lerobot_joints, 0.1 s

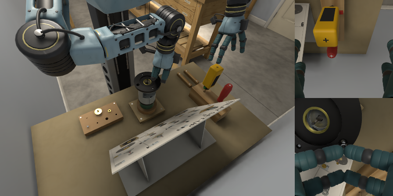R joints 65 37 -84 118 68 -92 -38, 366 -81 1023, 0 0 -100, -47 88 0, 0, tips 19 -8 109, 19 8 109, -19 6 108, -19 -6 108. L joints 68 49 -72 116 63 -86 -37, 486 151 1095, 31 -6 -95, 19 98 0, 112, tips 19 66 131, 19 -66 131, -19 -66 131, -19 66 131. Torso joints 854. Base. Camera 631 -408 1442, -43 42 -80, 67 74 2
{"right_j1.pos": 65.0, "right_j2.pos": 36.7, "right_j3.pos": -83.6, "right_j4.pos": 118.5, "right_j5.pos": 68.2, "right_j6.pos": -91.6, "right_j7.pos": -37.5, "right_grip.pos": 0, "right_thumb_x.pos": 18.5, "right_thumb_y.pos": -7.7, "right_thumb_z.pos": 109.1, "right_index_x.pos": 18.6, "right_index_y.pos": 7.6, "right_index_z.pos": 109.3, "right_middle_x.pos": -18.6, "right_middle_y.pos": 6.2, "right_middle_z.pos": 107.9, "right_ring_x.pos": -18.6, "right_ring_y.pos": -5.8, "right_ring_z.pos": 108.2, "left_j1.pos": 67.7, "left_j2.pos": 48.8, "left_j3.pos": -72.1, "left_j4.pos": 116.1, "left_j5.pos": 62.7, "left_j6.pos": -85.9, "left_j7.pos": -37.3, "left_grip.pos": 100, "left_thumb_x.pos": 19.0, "left_thumb_y.pos": 66.0, "left_thumb_z.pos": 131.4, "left_index_x.pos": 18.6, "left_index_y.pos": -65.9, "left_index_z.pos": 131.3, "left_middle_x.pos": -18.6, "left_middle_y.pos": -66.4, "left_middle_z.pos": 131.3, "left_ring_x.pos": -18.6, "left_ring_y.pos": 66.2, "left_ring_z.pos": 131.4, "t1.pos": 854.4, "forward.pos": 0.0, "left.pos": 0.0, "turn_left.pos": 0.0}

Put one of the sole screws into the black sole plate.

{"right_j1.pos": 64.7, "right_j2.pos": 36.7, "right_j3.pos": -84.0, "right_j4.pos": 118.3, "right_j5.pos": 67.7, "right_j6.pos": -91.2, "right_j7.pos": -37.6, "right_grip.pos": 0, "right_thumb_x.pos": 18.5, "right_thumb_y.pos": -4.1, "right_thumb_z.pos": 106.7, "right_index_x.pos": 18.6, "right_index_y.pos": 2.0, "right_index_z.pos": 105.5, "right_middle_x.pos": -18.6, "right_middle_y.pos": 2.5, "right_middle_z.pos": 105.4, "right_ring_x.pos": -18.6, "right_ring_y.pos": -2.8, "right_ring_z.pos": 106.1, "left_j1.pos": 67.7, "left_j2.pos": 48.8, "left_j3.pos": -72.1, "left_j4.pos": 116.1, "left_j5.pos": 62.7, "left_j6.pos": -85.9, "left_j7.pos": -37.3, "left_grip.pos": 100, "left_thumb_x.pos": 19.0, "left_thumb_y.pos": 66.0, "left_thumb_z.pos": 131.4, "left_index_x.pos": 18.6, "left_index_y.pos": -65.9, "left_index_z.pos": 131.3, "left_middle_x.pos": -18.6, "left_middle_y.pos": -66.3, "left_middle_z.pos": 131.3, "left_ring_x.pos": -18.6, "left_ring_y.pos": 66.4, "left_ring_z.pos": 131.4, "t1.pos": 854.4, "forward.pos": 0.0, "left.pos": 0.0, "turn_left.pos": 0.0}
